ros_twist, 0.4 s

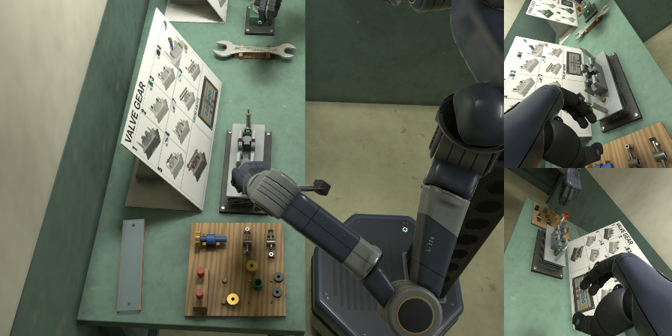R 431 -331 224, 12 27 -96, 37 88 29, 32, tips 15 24 124, 24 70 125, 6 70 125, -10 40 66, -21 39 59. L 447 181 170, 15 0 -99, -22 97 -3, 27, tips 15 -26 124, 24 -68 125, 6 -69 125, -10 -41 66, -21 -39 60. Base. Camera 417 814 1217, 3 -56 -83, -100 -5 0

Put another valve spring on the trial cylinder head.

right_twist: {linear: {x: 0.000, y: 0.000, z: 0.000}, angular: {x: 0.00, y: 0.00, z: 0.00}}
right_gripper: {position: 0.032}
right_thumb: {thumb_x: 0.000, thumb_y: 0.000, thumb_z: 0.000}
right_index: {index_x: 0.000, index_y: 0.000, index_z: 0.000}
right_middle: {middle_x: 0.000, middle_y: 0.000, middle_z: 0.000}
right_ring: {ring_x: 0.000, ring_y: 0.000, ring_z: 0.000}
right_little: {little_x: 0.000, little_y: 0.000, little_z: 0.000}
left_twist: {linear: {x: -0.022, y: 0.198, z: -0.106}, angular: {x: 0.02, y: -0.07, z: -1.06}}
left_gripper: {position: 0.027}
left_thumb: {thumb_x: 0.000, thumb_y: 0.000, thumb_z: 0.000}
left_index: {index_x: 0.000, index_y: 0.000, index_z: 0.000}
left_middle: {middle_x: 0.000, middle_y: 0.000, middle_z: 0.000}
left_ring: {ring_x: 0.000, ring_y: 0.000, ring_z: 0.000}
left_little: {little_x: 0.000, little_y: 0.000, little_z: 0.000}
cmd_vel: {linear: {x: 0.000, y: 0.000}, angular: {z: 0.000}}
